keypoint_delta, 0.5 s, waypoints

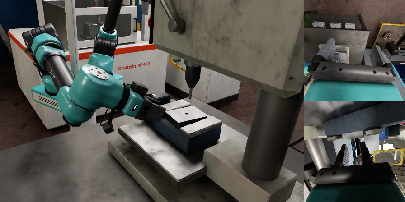R 26 327 631, 83 46 32, -37 1 93, 32. L 25 138 1168, 0 100 0, 88 0 47, 94. Camera 520, 2 43 90, 100 -5 0

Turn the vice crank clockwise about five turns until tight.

R459451632454546373517538426 L500500500
